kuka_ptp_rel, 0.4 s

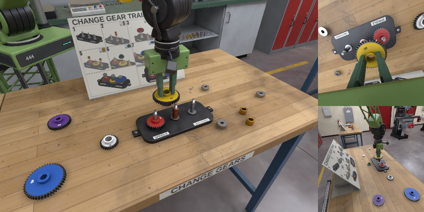R joints 4 44 103 0 34 37, 862 -58 954, 0 0 -100, -65 -76 0, 27. Torso joints 707. Base. Camera 1079 -484 1279, -39 69 -61, 87 48 -2

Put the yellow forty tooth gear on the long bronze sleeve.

PTP_REL {A1 -0.56, A2 2.08, A3 -3.39, A4 -0.09, A5 1.66, A6 0.22}
GRIP(0.0)
